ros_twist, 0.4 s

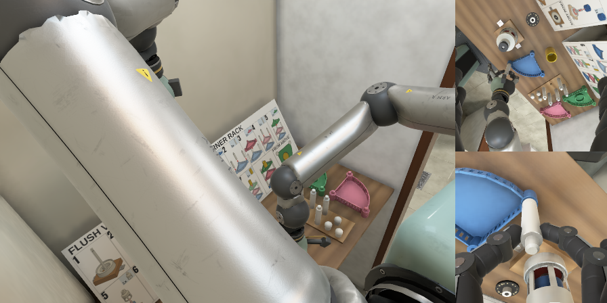R 400 -1 108, -2 2 -100, -82 57 3, 13, tips 0 -16 144, 23 77 145, 0 15 146, -23 77 145. L 599 174 535, -1 0 -100, 88 -47 -1, 126, tips 0 76 145, 23 -74 147, 0 -74 147, -23 -74 147. Base. Camera 80 309 916, 68 -36 -64, -55 -83 -12

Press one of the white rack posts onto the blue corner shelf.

right_twist: {linear: {x: 0.000, y: 0.000, z: -0.038}, angular: {x: 0.00, y: 0.00, z: 0.00}}
right_gripper: {position: 0.000}
right_thumb: {thumb_x: 0.000, thumb_y: 0.003, thumb_z: 0.000}
right_index: {index_x: 0.000, index_y: 0.000, index_z: 0.000}
right_middle: {middle_x: 0.000, middle_y: -0.002, middle_z: -0.003}
right_ring: {ring_x: 0.000, ring_y: 0.000, ring_z: 0.000}
left_twist: {linear: {x: -0.002, y: 0.000, z: 0.001}, angular: {x: 0.00, y: 0.00, z: 0.00}}
left_gripper: {position: 0.126}
left_thumb: {thumb_x: 0.000, thumb_y: 0.000, thumb_z: 0.000}
left_index: {index_x: 0.000, index_y: 0.000, index_z: 0.000}
left_middle: {middle_x: 0.000, middle_y: 0.000, middle_z: 0.000}
left_ring: {ring_x: 0.000, ring_y: 0.000, ring_z: 0.000}
cmd_vel: {linear: {x: 0.000, y: 0.000}, angular: {z: 0.000}}
